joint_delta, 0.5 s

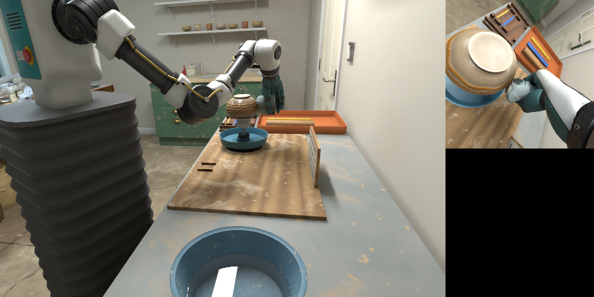R joints 29 30 92 36 -95 -28, 509 -404 156, -12 -20 -97, 87 45 -20, 0, tips 17 46 122, 22 59 125, 4 55 125, -13 51 122, -28 54 109. Torso joints 449. Base. Camera -406 -890 412, 73 58 -36, 60 -80 -5

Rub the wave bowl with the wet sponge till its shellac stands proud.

R496512433582523488500t501521489i498483493m500493496 B500500500
